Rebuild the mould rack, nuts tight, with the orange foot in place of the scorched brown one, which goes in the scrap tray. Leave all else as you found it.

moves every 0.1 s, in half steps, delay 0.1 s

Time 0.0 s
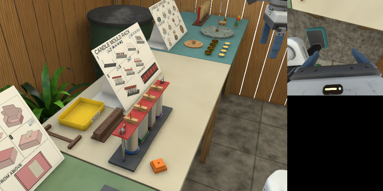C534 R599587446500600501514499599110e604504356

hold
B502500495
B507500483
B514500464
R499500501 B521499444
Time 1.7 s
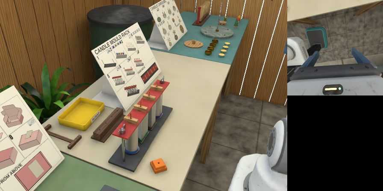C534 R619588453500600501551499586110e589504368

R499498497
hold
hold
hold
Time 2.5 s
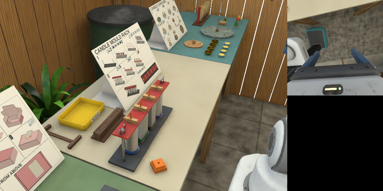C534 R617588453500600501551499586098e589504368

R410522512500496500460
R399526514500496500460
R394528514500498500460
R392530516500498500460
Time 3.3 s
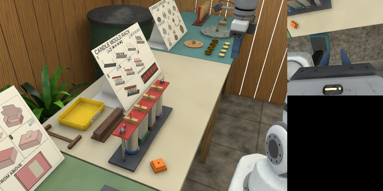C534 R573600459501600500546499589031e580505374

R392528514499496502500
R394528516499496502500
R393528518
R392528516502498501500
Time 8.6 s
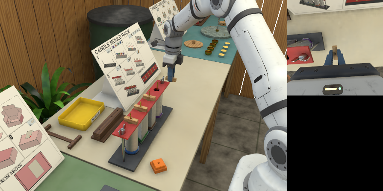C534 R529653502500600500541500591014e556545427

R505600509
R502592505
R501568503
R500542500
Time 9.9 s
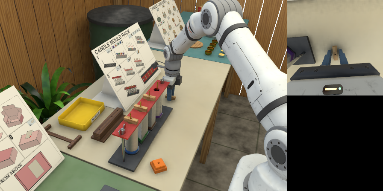C534 R530675503500600500541500591025e554558434

hold
hold
R500468500
R499436497
R499410493
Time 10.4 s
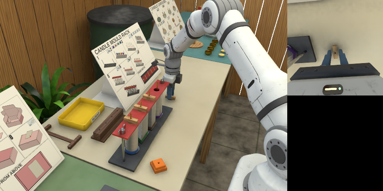C534 R530668503500600500541500591025e554554432

R496402490
R491398485
R488400478
R484402470
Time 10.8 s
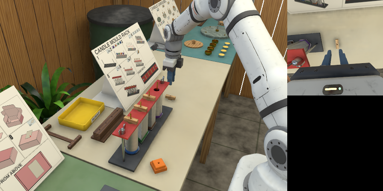C534 R528646500500600500541500591025e556541424

R479406461
R474414448
R469424439500502500505
R465436429
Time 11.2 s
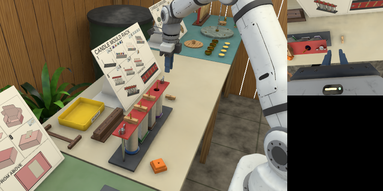C534 R523627489500600500542500591025e556529412

R461448421
R457464415
R455476410
R454488407
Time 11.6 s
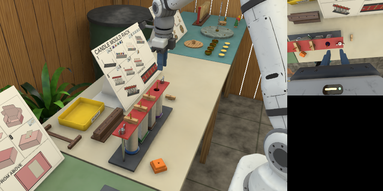C534 R513619471500600500542499591030e555519398

R455500410
R461520421
R468536437
R479546461
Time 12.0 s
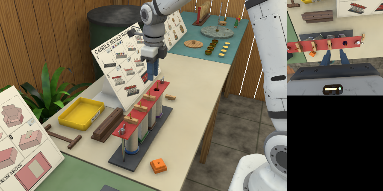C534 R505622453500600500542499591030e552516390

R491548481
R499532493
R499512497
hold
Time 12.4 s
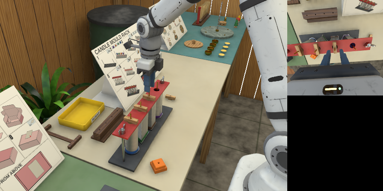C534 R503629451500600500542500591030e550517391

hold
R499520502
R500542500
R500548500
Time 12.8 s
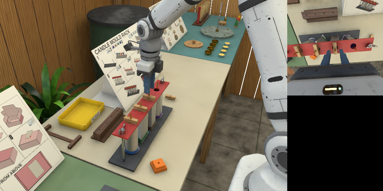C534 R503634451500600500542500591030e549518393

R500540500
R500524500
R500510500
R500502500
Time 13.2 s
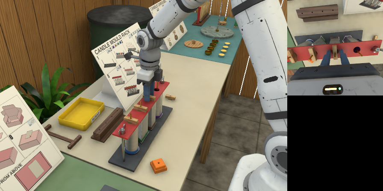C534 R503640451500600500542500591030e547521395

R500500500500500500470
hold
R500500500
hold
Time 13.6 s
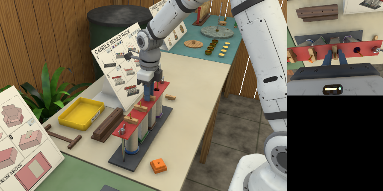C534 R503640451500600500542500591014e547521395

hold
hold
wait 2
R500472500
R500446500
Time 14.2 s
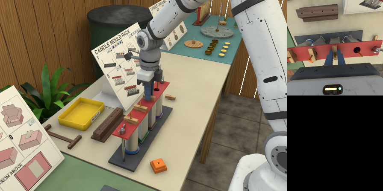C534 R503638451500600500542500591014e547520394

R501440498
R500450500
R500472500
hold
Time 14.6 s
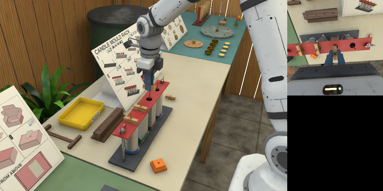C534 R503627451500600500542500591014e551516390

R500500500
hold
R501496503
R504476510
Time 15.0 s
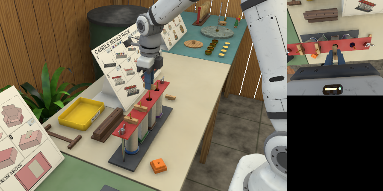C534 R503627451500600500542500591014e551516390

R510456524
R525462549
R536482576
R541504593
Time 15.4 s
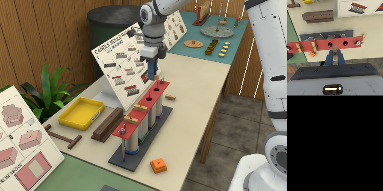C534 R508620461500600500542500591014e553517393

R544518598
R544528596
R543534594
R541542593
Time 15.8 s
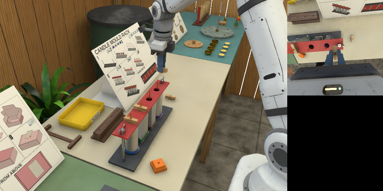C534 R518625482500600499542501591014e554526407

R540548590
R538558585
R537566578
R532576570
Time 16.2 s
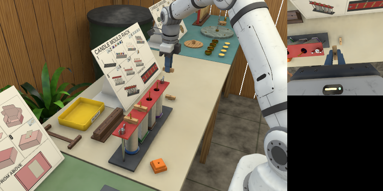C534 R527637501500600499542501591014e556539422

R527586561
R521596548
R516602535
R508602523
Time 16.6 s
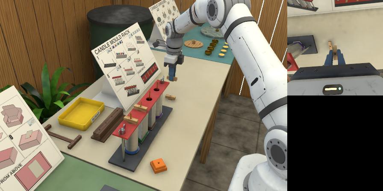C534 R532657511500600499542500591014e556555433

R504596512
R502572505
R502544501
R501520498
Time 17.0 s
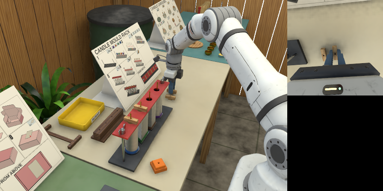C534 R532673513500600500542500591014e556565438

hold
hold
R498504499499500502515
R498504499499500502511
hold
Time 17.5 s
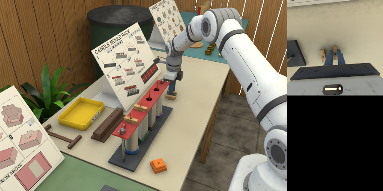C534 R532674513500600500542500591018e556566438

R500500500
hold
hold
hold
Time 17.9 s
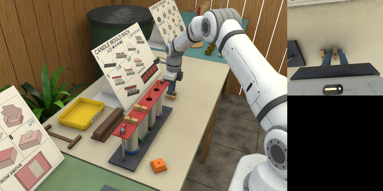C534 R532674513500600500542500591025e556566438

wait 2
R499466497
R498430495500500500505
R496404490
R492398482
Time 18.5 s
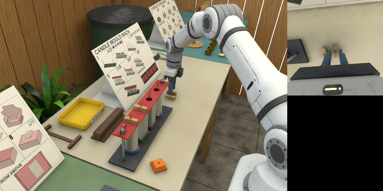C534 R532664512499600500542500591030e556557435

R486396472
R482398460
R476406449
R472416438
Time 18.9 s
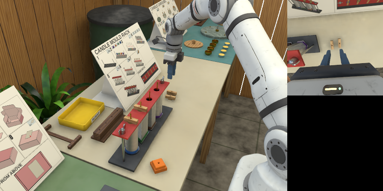C534 R529642505499600500542500591030e556541424

R468428426
R463438417
R459450411
R459462407
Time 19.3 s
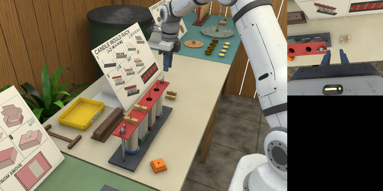C534 R521627489499600500542500591030e555527410

R456472404
R455480401
R455488401
R455492401
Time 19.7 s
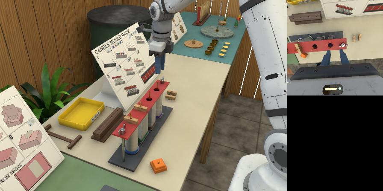C534 R511622468500600500542500591030e554518396

R455498401
R455504401
R456512402
R460520410
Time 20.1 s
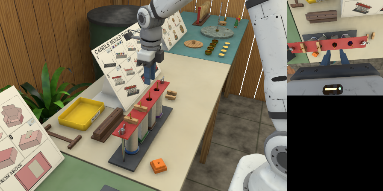C534 R501622446500600500542500591030e552513384

R470532436
R482540464
R493528486
hold
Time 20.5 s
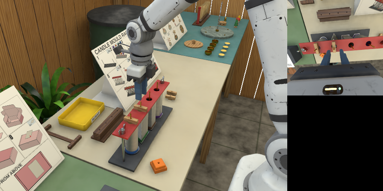C534 R495629434500600500542500591030e549514382

R502498501500498500500
hold
R500504500
R500522500
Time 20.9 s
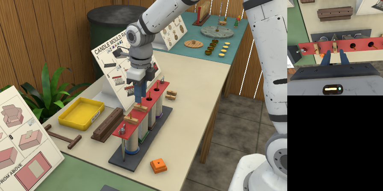C534 R496629434500600500541500591030e548514382

R500540500
R499544502
R500540500
R501524498
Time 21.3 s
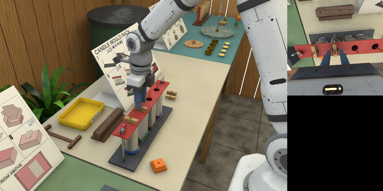C534 R495637434500600500541500591030e545517386

R501512498
hold
hold
R500500500500500500470
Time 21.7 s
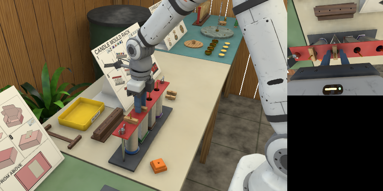C534 R496640434500600500541500591030e544517386

hold
hold
hold
hold
hold
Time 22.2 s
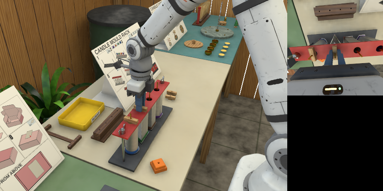C534 R496640434500600500541500591014e544517386

hold
hold
R500472500
R500446500
R500440500
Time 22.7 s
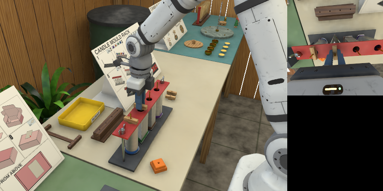C534 R496634434500600500541500591014e547515384

R500450500
R499470502
hold
hold
